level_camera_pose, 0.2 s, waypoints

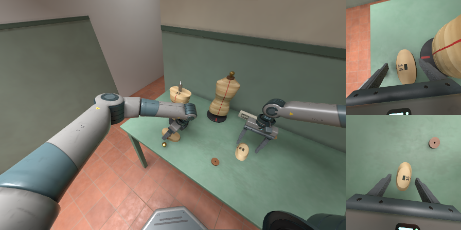R 419 598 345, -6 99 -13, -80 3 60, 86. L -23 630 465, -39 90 20, 57 6 82, 109. Base. Camera 666, 0 71 70, 100 0 0
R605649336494599487420503560086 L494657366461590520557506582109 B500500500

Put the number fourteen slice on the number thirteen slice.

L494661366461590521557506582109
